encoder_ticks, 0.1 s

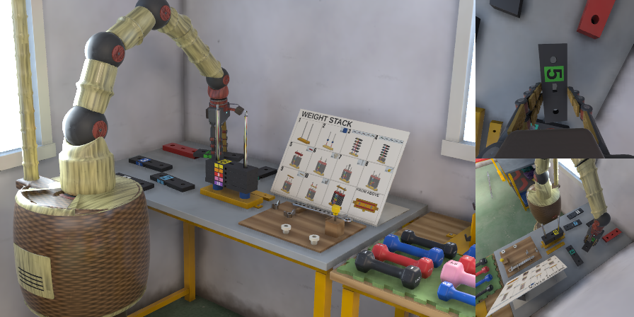R joints -2 24 30 80 1 41 -107, 686 28 789, 9 2 -100, 95 30 9, 56. Torso joints 91. Base. Camera -1257 -1561 1562, 75 58 -30, 62 -79 1
2026,2317,2392,2954,2065,2510,833,56,91,0,0,2048

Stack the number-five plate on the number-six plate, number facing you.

2050,2251,2378,2992,2075,2553,820,46,91,0,0,2048
